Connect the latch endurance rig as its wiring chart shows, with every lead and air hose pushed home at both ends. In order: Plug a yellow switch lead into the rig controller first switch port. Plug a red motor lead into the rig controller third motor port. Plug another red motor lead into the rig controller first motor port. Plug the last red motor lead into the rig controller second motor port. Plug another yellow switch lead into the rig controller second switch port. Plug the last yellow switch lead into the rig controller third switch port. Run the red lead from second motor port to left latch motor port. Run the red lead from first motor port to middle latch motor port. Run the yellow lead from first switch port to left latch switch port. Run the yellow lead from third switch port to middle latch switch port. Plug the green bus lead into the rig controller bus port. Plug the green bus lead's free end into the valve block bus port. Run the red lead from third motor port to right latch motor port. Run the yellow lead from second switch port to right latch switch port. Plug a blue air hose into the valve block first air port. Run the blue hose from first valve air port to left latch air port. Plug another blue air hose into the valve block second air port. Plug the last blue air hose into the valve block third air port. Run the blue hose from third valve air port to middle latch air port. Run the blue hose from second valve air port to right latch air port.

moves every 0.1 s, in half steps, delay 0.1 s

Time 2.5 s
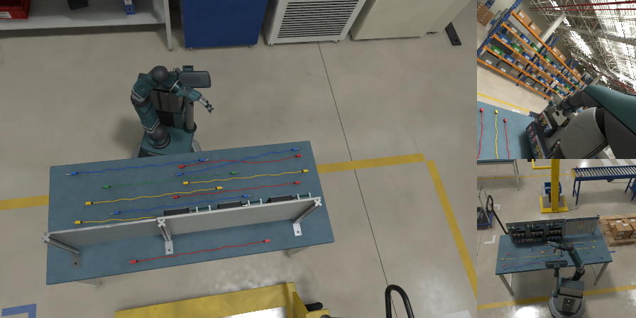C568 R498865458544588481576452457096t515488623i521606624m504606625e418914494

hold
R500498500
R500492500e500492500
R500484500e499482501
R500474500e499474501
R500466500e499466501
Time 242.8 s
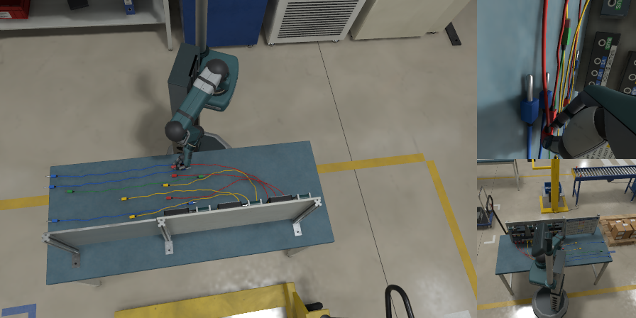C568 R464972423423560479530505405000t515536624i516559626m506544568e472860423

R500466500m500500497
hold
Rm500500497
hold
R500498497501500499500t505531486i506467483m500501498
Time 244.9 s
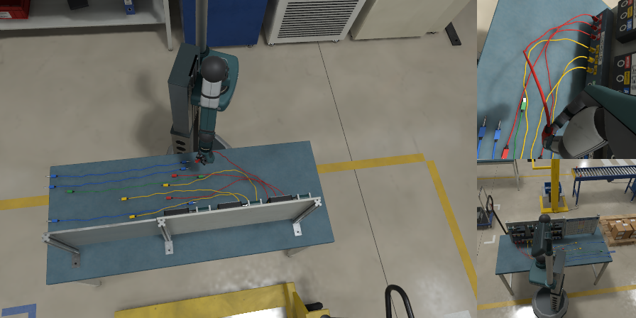C568 R500918413442582502573552456000t514537624i516558626m506545563e510775449

R612460495503460500500
R616466499503460500500
R617474506503460500500
R618480513501460501500
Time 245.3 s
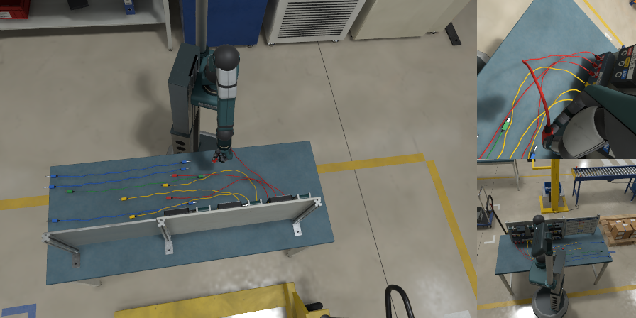C568 R522909411443581487582554479000t514537624i516558626m506545563e521770458

R619484521500460500500
R618488525496460498500
R615492527490462495500
R613494529488464492500
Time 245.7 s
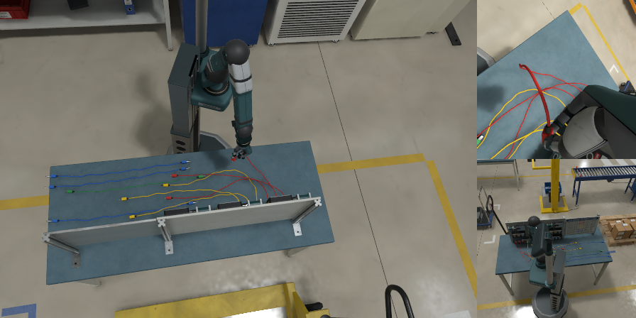C568 R545905414449581470584554504000t514537624i516558626m506545563e530769463

R612494530486464491500
R615496530485464489500
R616498532482466487500
R616500532482468484500
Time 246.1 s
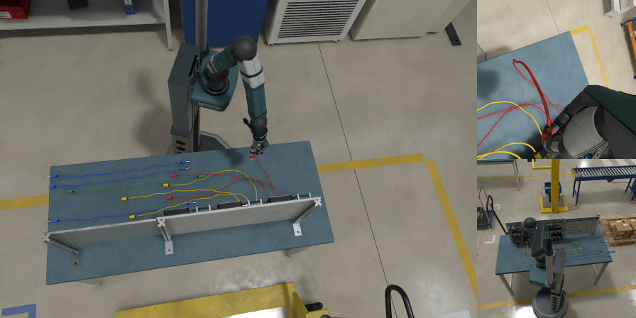C568 R568904418464579451584551521000t514537624i516558626m506545563e537769468

R618502528482470484500
R614506520482472481500
R603520497481480479500
R590536471480490478500
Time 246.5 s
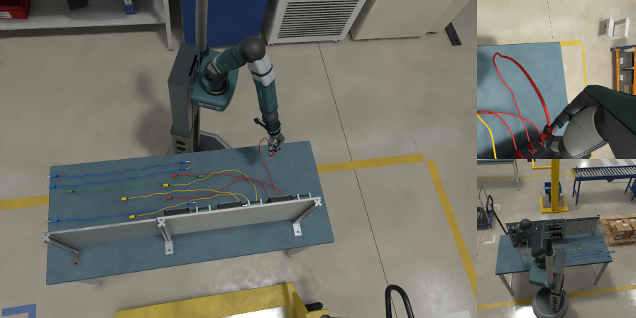C568 R592904421485575435583545533000t514537624i516558626m506545563e546772469

R572550445481498479500
R555556427482502481500
R544560418482506481500
R536560418484506482500
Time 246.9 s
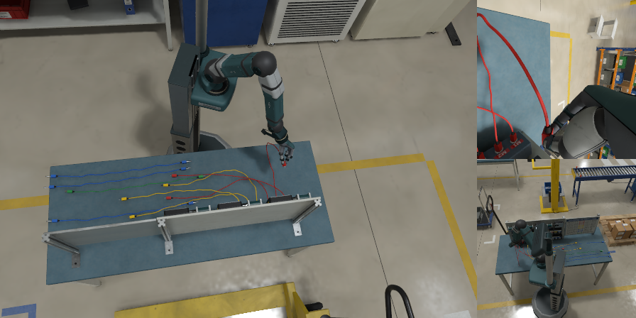C568 R607913410497567426588537530000t514537624i516558626m506545563e558783460

R530554421485506487500
R524546426489506491500
R518538431493508493500
R513532437495508494500
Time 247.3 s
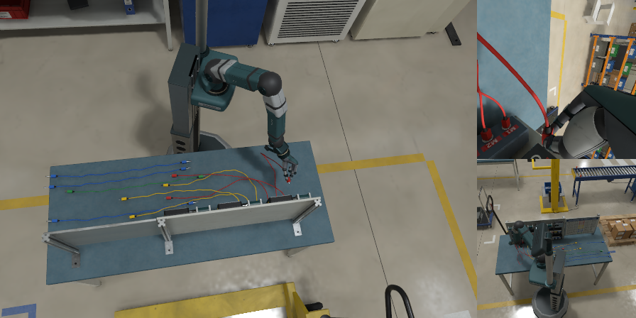C568 R614924393499560420592532522000t514537624i516558626m506545563e566798448

R510528440496508496500
R509524445497506497500
R507514466
hold
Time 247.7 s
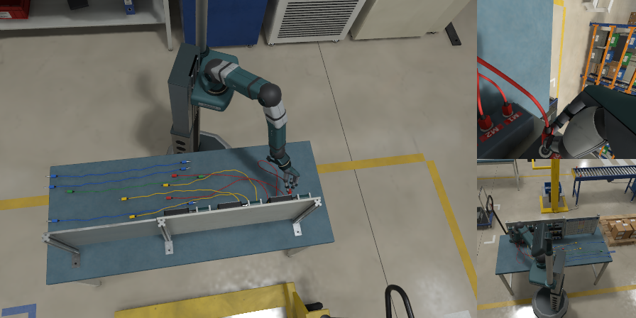C568 R616930380496558418594529516000t514537624i516558626m506545563e567807441

R500500500
hold
hold
hold
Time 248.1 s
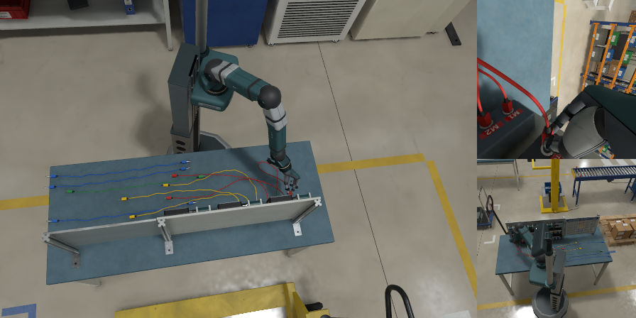C568 R616930379496557418594529516000t514537624i516558626m506545563e567809441

R502500490503502500500
R505498482
R505498479501502501500
R504500483
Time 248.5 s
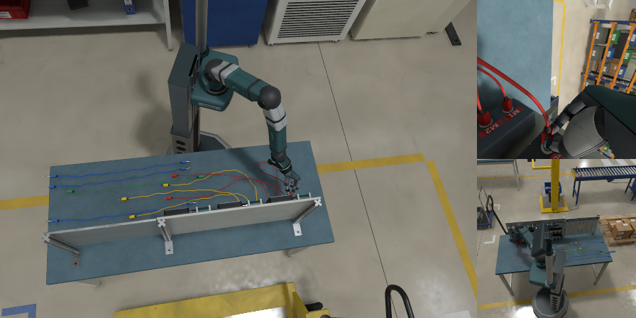C568 R617930377495558419594529515000t514537624i516558626m506545563e567809440

hold
R502500493
hold
R500500492
